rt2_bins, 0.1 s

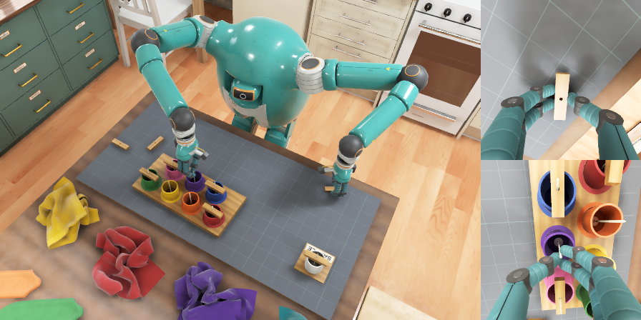R 527 21 102, 7 8 -99, 100 1 7, 0, tips 0 -6 145, 12 7 147, -12 4 146. L 282 466 30, 0 0 -100, -84 -54 1, 15, tips 0 17 146, 12 -15 148, -12 -16 147. Base. Camera 1129 570 1207, -52 -31 -79, -51 86 1

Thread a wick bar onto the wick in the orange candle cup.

0 128 128 129 128 128 128 253 128 126 128 128 130 128 128 130 128 129 127 130 128 128 128 255 128 125 128 128 130 127 128 128 128 128 128 128
